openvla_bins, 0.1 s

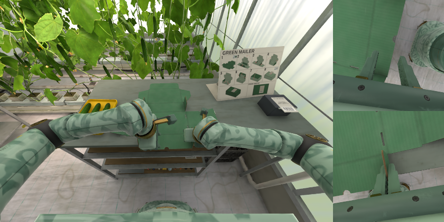R 122 117 516, -1 27 96, 100 -3 2, 2. L -36 117 452, 21 49 84, 2 86 -51, 40. Base. Head 0 49. Camera 513, 0 -66 -75

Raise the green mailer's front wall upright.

128 124 129 106 128 128 0 128 128 128 128 128 128 93 128 128 128 128 128
